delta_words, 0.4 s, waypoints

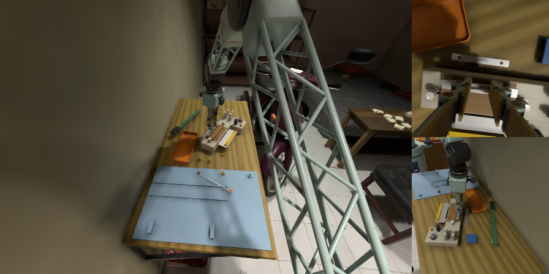R 43 650 824, 0 100 1, 50 0 87, 35. Camera 760, 0 68 74, 100 0 0

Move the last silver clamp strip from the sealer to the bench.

R right 39 up 33 near 56 tipaway 0 close 13
